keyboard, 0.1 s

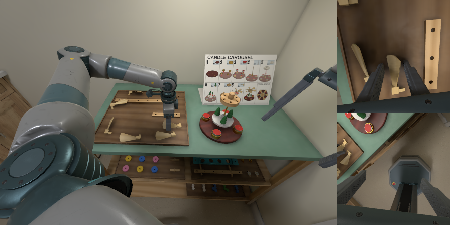R 291 257 193, -25 96 8, 60 22 -77, 128. L -2 543 484, 0 100 0, -4 0 100, 45. Base. Head 40 43. Camera 567, 0 68 73, 100 0 0

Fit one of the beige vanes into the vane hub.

L> d1 x40
